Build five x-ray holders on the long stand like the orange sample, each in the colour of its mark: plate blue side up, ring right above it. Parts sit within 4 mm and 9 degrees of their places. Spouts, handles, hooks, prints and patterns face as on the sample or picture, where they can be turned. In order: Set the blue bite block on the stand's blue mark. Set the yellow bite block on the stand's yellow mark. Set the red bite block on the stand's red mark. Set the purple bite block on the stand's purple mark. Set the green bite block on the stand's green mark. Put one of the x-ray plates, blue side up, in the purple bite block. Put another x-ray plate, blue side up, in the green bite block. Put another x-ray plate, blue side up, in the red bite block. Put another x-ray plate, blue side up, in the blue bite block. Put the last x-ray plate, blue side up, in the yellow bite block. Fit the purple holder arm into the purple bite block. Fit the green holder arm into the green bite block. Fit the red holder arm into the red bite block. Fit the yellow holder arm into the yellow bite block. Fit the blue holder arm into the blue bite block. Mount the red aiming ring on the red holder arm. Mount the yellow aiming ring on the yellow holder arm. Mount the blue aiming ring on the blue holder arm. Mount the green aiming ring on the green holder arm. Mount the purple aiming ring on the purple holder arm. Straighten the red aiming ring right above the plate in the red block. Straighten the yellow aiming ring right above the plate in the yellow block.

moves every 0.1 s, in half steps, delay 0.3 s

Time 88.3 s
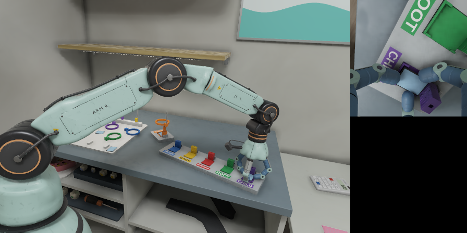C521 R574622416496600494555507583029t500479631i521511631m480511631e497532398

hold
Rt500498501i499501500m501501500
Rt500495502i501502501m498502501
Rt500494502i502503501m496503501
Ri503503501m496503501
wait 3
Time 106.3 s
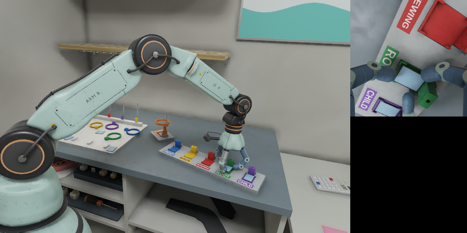C521 R557621428498600494558506581038t500472632i523513632m476514632e486519404

Rt500507501i495498500m504497500
Rt500500501i496498500m504497500
Rt500502500m504498500
Rt500500498i497498498m503498498
R502502499t500506496i491495494m509495494
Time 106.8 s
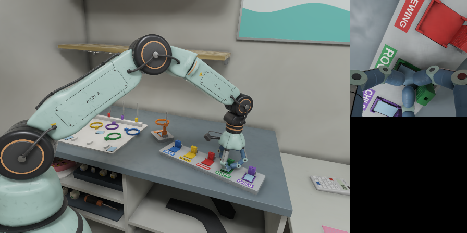C521 R558620429498600497558504581013t500486633i513507633m486508633e486520404

Rt500502499i497498498m503499498
R500504500t500505498i494496496m507497496
R500508500t500499503i503502503m497502503
R500514500t500498502
R500516500
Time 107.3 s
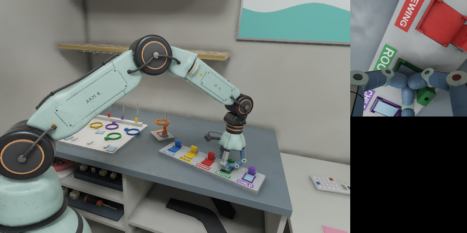C521 R558621429498600497558504581002t500489630i507504630m492504630e487520404

R498516501m498502502
R498514501t500499501i503502502
hold
Rt500499502i504503503m498503503
Rm497503503
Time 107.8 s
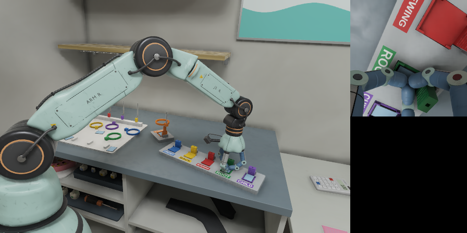C521 R558623429498600497558504581004t500489631i508505631m491505631e487521404

R500508500t500492502i510507503m491507503
R499486498t500477502i523514503m478514503
R494458499t500473501i526515502m476515502
R480438499500502500500t500486500i515509500m485509500
R461434499500504500500t500499499i502501499m498501499
R436458511500506500500t500505499i496497499m503497499
R412486522500508500500i495497500m504497500
R403500527500510500500i497498500
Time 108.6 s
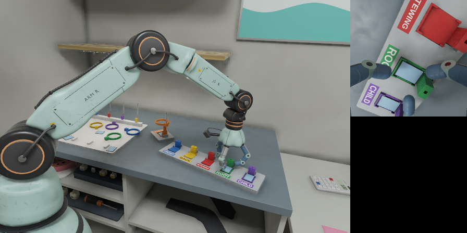C521 R555613429498600497559504581055t500465633i532519633m469519633e481513402

R403502527500510500500
R403502527500508500500
R400502527500508500500
R400504527500508500500
R403504527501508502500
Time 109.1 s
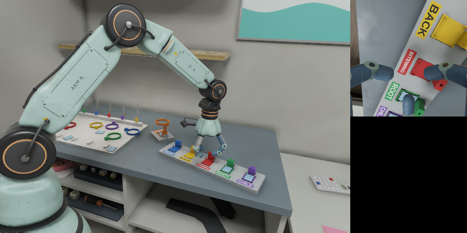C521 R533610434499600497565503576045t500470632i527515633m473516633e468502403

R403504527503510501500
R401504528503510501500
R401502528500508500500
R405502526500508500500
R403504527501510502500
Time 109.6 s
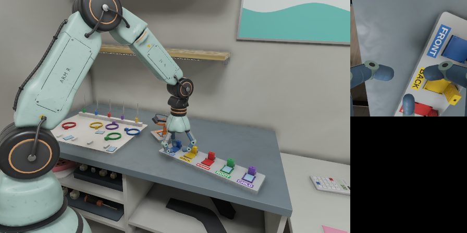C521 R506611441499600498571502570045t500470632i526515633m473515633e452493403

R403504527501508502500
R403504527501508502500
R402504526501510502500
R400502527503510501500
R403502527502508499500
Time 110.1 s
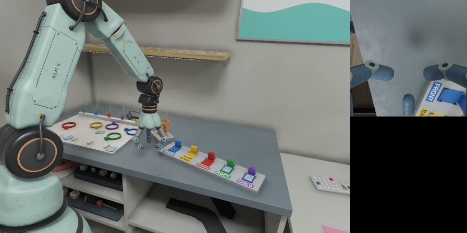C521 R478612449500600498577501564045t500470632i526515633m473515633e439488402

R406504528500508500500
R408506527501508502500
R422512522501506502500
R440522518501504502500
R464530511
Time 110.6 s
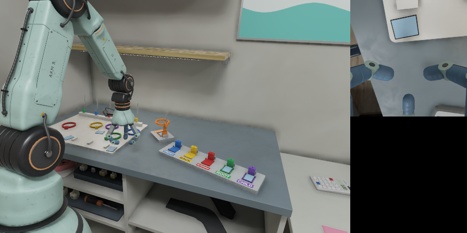C521 R449613457501600499583500556045t500470632i526515633m473515633e429486402

R483530506
R494518502
hold
R499500498
hold
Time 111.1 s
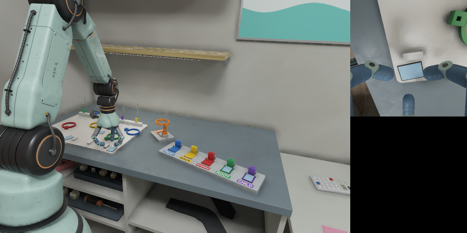C521 R437619460500600499584500554045t500470632i526515633m473515633e428489408

R501500502
R503502505500502500500
R504504507
R503514505500502500500
R503522501
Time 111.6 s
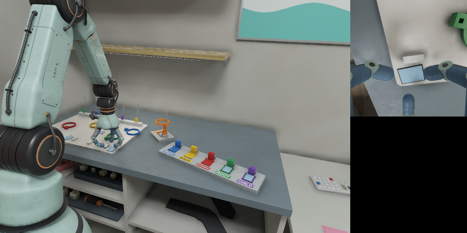C521 R437620460500600500584500554045t500470632i526515633m473515633e428489407

R500520500
R500516500
R500512500
R500506500
R500504500
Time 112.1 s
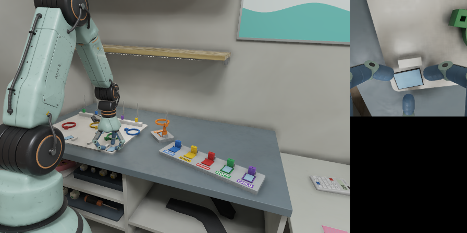C521 R437624461500600500585500553045t500470632i526515633m473515633e429491412

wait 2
Rt500509500i490495500m510494500
hold
Rt500508500i491495500
Rt500499500i499499500m501500500
Rt500501498i500500499m503497498
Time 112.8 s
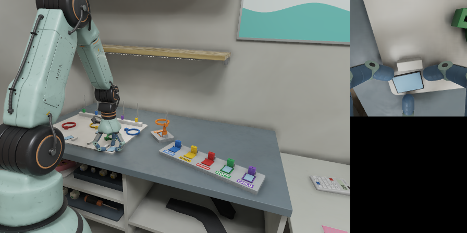C521 R437625461500600500585500553036t500474632i523513632m477513633e429491412

Rt500503497i498499497m505496496
Rt500503498m505496497
Rt500504499i497498499
Ri497498499
hold
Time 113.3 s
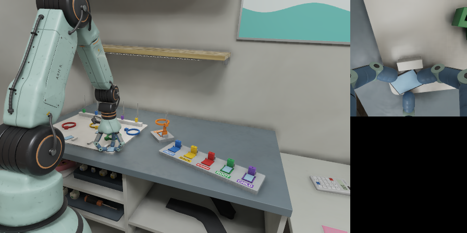C521 R437625461500600500585500553032t500475632i518511632m478513632e429491412

hold
R500480500
R503458501500498500500
R519448497500486500500t500503499i498499499m504496499
R537454490500474500500m503496499
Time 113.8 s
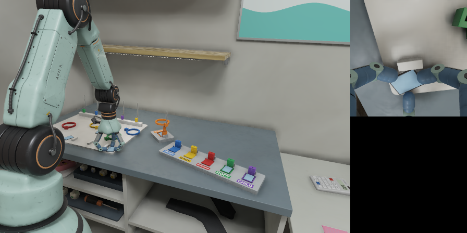C521 R437625461500600499585500553031t500475633i518511632m478513632e429491411

R547472488498468501500
R550490489498466501500t500503498
R550498489500464500500i499499499m504495497
R549500487500464500500t500504498i498499499
R549500487498464501500
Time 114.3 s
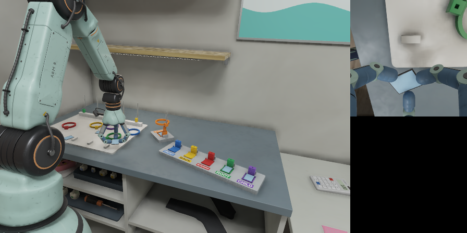C521 R446614459500600499572501569030t500475633i517510631m478513633e430487403

R550500489500464500500
R550500489500464500500
R549500487500462500500
R549500487498462501500
R549500487497464499500
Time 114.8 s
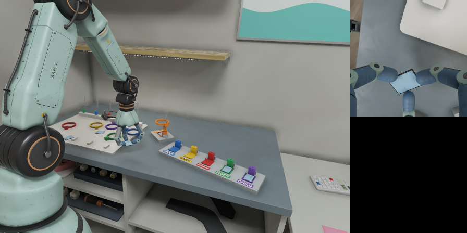C521 R460614456499600500545501589030t500475633i517510631m478513633e434488403

R552500488499464498500
R550500489500464500500
R549500487500464500500
R549500487500464500500
R550498489500462500500
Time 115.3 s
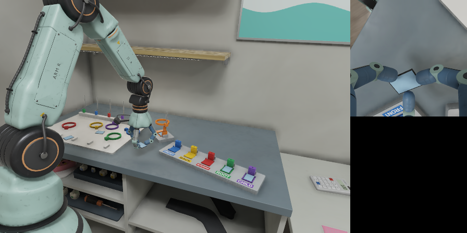C521 R474614453499600499511501599030t500475633i517510631m478513633e439489404

R550500489498462501500
R550500489498462501500
R549500487500464500500
R549500487500464500500
R549500487501464502500
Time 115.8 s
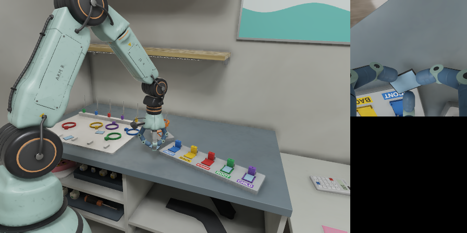C521 R487614449499600498475502597030t500475633i517510631m478513633e445492405

R549500487501466502500
R550500489500464500500
R550500489500462500500
R549500487500464500500
R549498487500464500500i499499500m504494497
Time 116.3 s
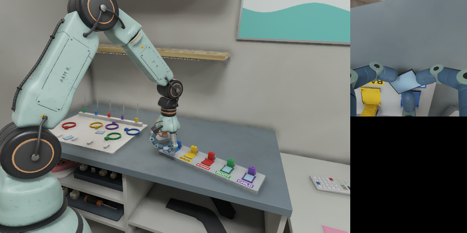C521 R501613446498600498444500583030t500475633i517510631m478513633e452494406

R550500489500464500500
R550500489500464500500
R551500486499462503500
R551500486499464503500
R550500489500464500500
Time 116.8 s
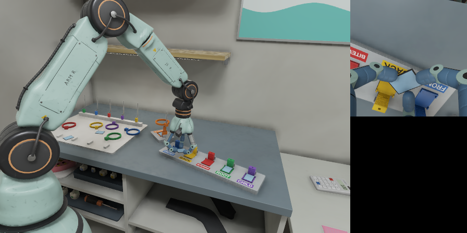C521 R515613443498600498419500558030t500475633i517510632m478513633e460498406

R548500490500464500500
R549502487500466500500
R553510490501468502500
R553518494501472502500
R539526498500484500500
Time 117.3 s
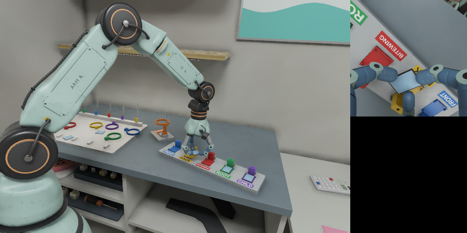C521 R529613439498600497403499526030t500475633i517510632m478513633e468504406

R524530504
R509520503
hold
hold
R500498500500498500500
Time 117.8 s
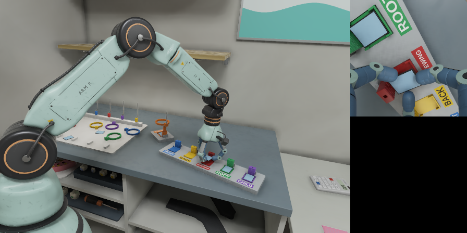C521 R539619439497600497401498510030t500475633i517510632m478513633e475510408

hold
hold
R500506500503498498500
R499510498507496496500
R499510498
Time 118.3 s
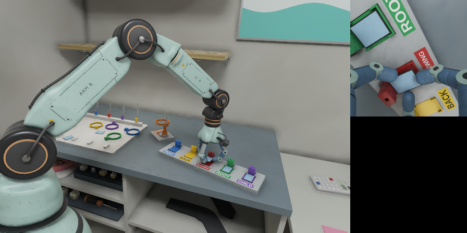C521 R540619439498600497400498509030t500475633i517510632m478513633e476511408

R498506501
R498506501
R500504500
hold
hold
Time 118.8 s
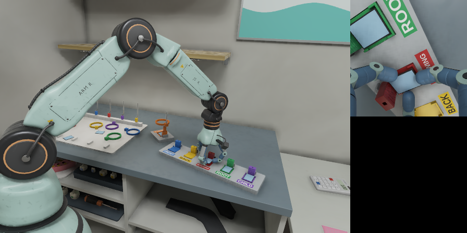C521 R540621439500600500400500507030t500475633i517510632m478513633e475510407

Rt500502499i500499500m502497499
Rt500499500i500501500m501500500
Rt500498500i502501500m498501500
Rt500496500i504502500m496502500
Rt500497500i506503500m497502500
Rt500499500m499501500
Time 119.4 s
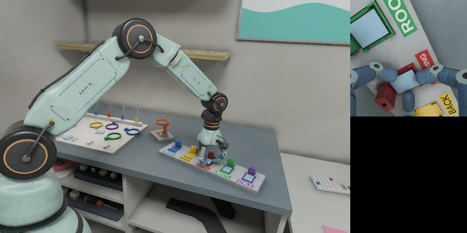C521 R540622439500600500400500507030t500475633i517509632m478513633e475510407

Ri503502501
hold
Rt500501500i501501501
Rm501499499
R500498500
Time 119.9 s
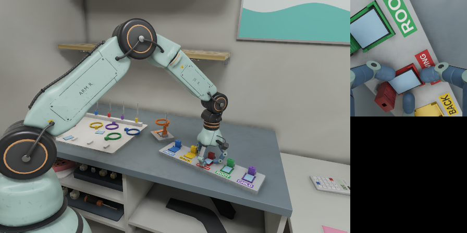C521 R540622439499600499400500507039t500472633i523513633m476514633e475510407

R500492500
R500492500
R500496500
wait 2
R504500507497500502500t500506499i495497500m505497500
R506498513495500503500t500512499i489494500m510494500
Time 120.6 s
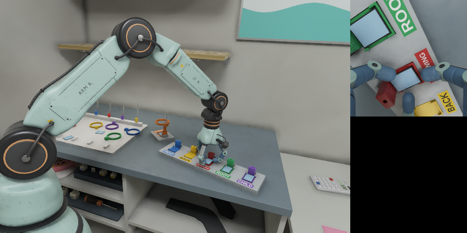C521 R540620439499600499400500507038t500472633i523513633m476514632e475510407

R505500511497500502500t500512500m510494501
Rt500509500m509495500
Rt500501500i495497500m505497500
Rt500502500i497498500m503498500
Rt500500499i498499498m502499498
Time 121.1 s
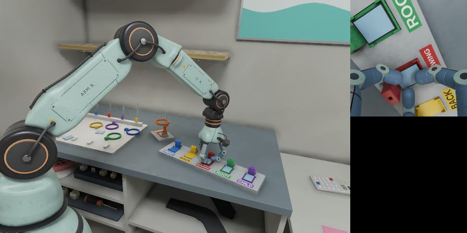C521 R541620441498600497400498507015t500485633i514508633m486508633e476512409

R500502500t500506496i492495493m509495493
Rt500502499i496498498m504498498
R500504500t500505497i492495495m508496495
R500508500t500498502i503502503m497502503
R500514500t500499502m497503503
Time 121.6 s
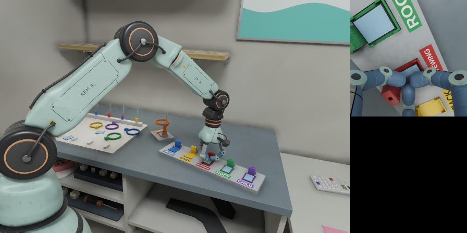C521 R540621441498600497400498507002t500489630i508504629m493504629e476512409

R500516500
R500516500
R500514500t500499502i502501502m497502502
hold
Rt500498503i502501502m496502503
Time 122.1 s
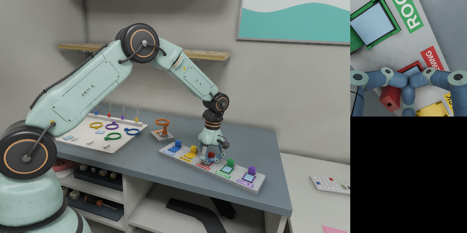C521 R541623441498600497400498507004t500489631i509505631m492505631e477513409

hold
R497508499t500490503i508505502m490505503
R496484498t500475503i521512502m477512503
R493454497t500472503i523513501m474514502
R477436494500504500500t500485500i513507500m485509500
R452436493500510500500t500499499i502501499m498501499
R422460501500514500500t500505499m504498500
R401488509500516500500
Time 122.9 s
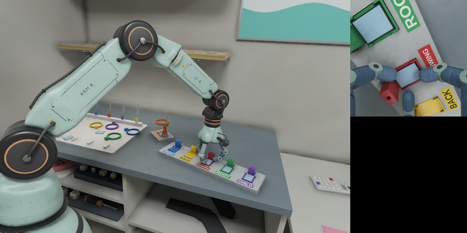C521 R539616440498600497400498508051t500465634i528516633m471516634e473508407

R393500519500518500500i498499500m503499500
R393502527500516500500
R394504531500516500500
R398504533500518500500t500501500
R400504537500518500500
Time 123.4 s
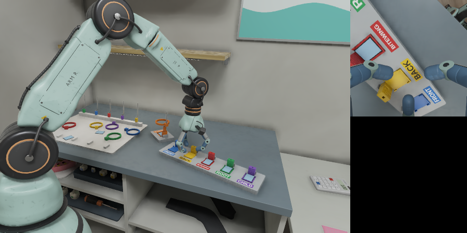C521 R515610442499600498402499522046t500469633i527515632m473516633e456496405

R399502539500518500500
R397502540501518502500
R400504541501516502500
R400504544500516500500
R402504547502518499500
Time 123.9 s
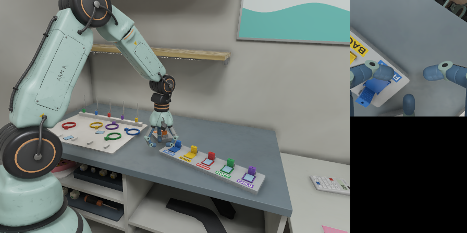C521 R487611452500600498408500538045t500470633i526515633m473516633e442490405

R401504550503518501500
R404504551501518502500
R405504552501518502500
R406504554503518501500
R406504557503518501500
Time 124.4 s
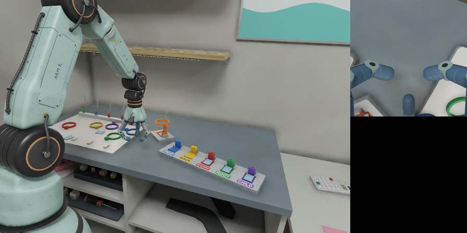C521 R462612463500600499414501551045t500470633i526515633m473516633e435490407

R408504557501516502500
R409504559501516502500
R412504562500518500500
R416504564502518499500
R420506568503516501500
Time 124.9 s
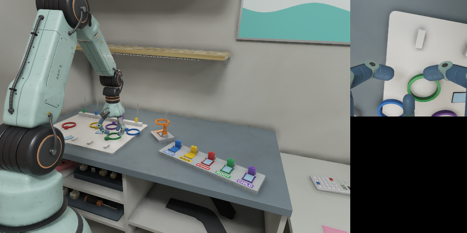C521 R435613478500600499424501565045t500470633i526515633m473516633e428492414

R435512561501512502500
R451520553501510502500
R471528536
R485532517
R494520506
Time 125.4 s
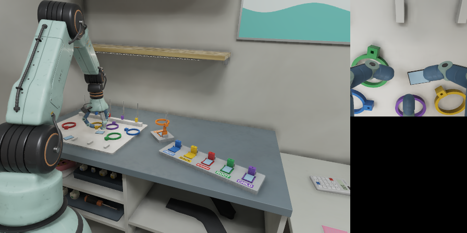C521 R411615497501600499435501576045t500470633i526515633m473516633e418502429

hold
hold
R502500499
hold
hold
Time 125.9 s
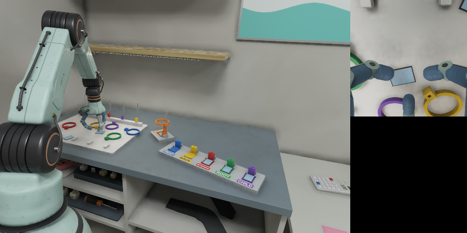C521 R408620501500600500437500577045t500470633i526515633m473516633e417505432

R498512501
R498522501
R498522501
R500516500
R500510500
R500506500
